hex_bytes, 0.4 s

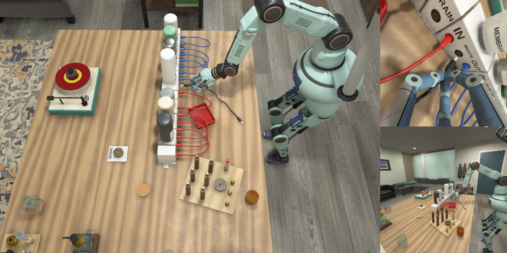R 7 1417 1065, -71 70 9, -25 -36 90, 0, tips 0 -6 145, 4 5 144, -7 7 146. Base. Camera 1469, 0 87 50, 100 0 0

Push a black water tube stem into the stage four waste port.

7FA7F981A800800800FFF800800800800800800800800800800800800
